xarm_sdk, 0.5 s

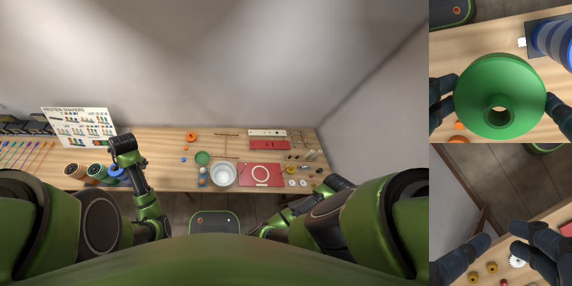R 193 -519 165, 1 0 -100, 48 88 1, 16, tips 0 -17 145, 12 16 147, -12 16 147. L 378 394 252, 0 -1 -100, 29 96 0, 76, tips 0 47 145, 12 -46 147, -12 -47 147. Base. Camera 99 0 924, 51 0 -86, 0 -100 0
right.set_servo_cartesian([193.2, -519.2, 165.0, 179.6, 0.1, 151.3])
right.set_gripper_position(109)
right.move_thumb(0.0, -17.4, 145.2)
right.move_index(11.5, 15.9, 146.8)
right.move_middle(-11.5, 15.9, 146.6)
left.set_servo_cartesian([377.7, 393.8, 252.0, -179.8, 0.3, 163.3])
left.set_gripper_position(512)
left.move_thumb(0.0, 46.5, 145.0)
left.move_index(11.5, -46.4, 146.5)
left.move_middle(-11.5, -46.6, 146.6)
base.move(0.0, 0.0, 0.0)

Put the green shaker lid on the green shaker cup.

right.move_thumb(0.0, -17.9, 145.9)
right.move_index(11.5, 16.2, 146.8)
right.move_middle(-11.5, 16.3, 146.5)
left.set_servo_cartesian([374.8, 483.7, 264.0, -180.4, 0.3, 188.4])
left.set_gripper_position(414)
left.move_thumb(0.0, 29.1, 143.3)
left.move_index(11.5, -30.6, 145.4)
left.move_middle(-11.5, -31.8, 145.6)
base.move(0.0, -0.1, 0.0)
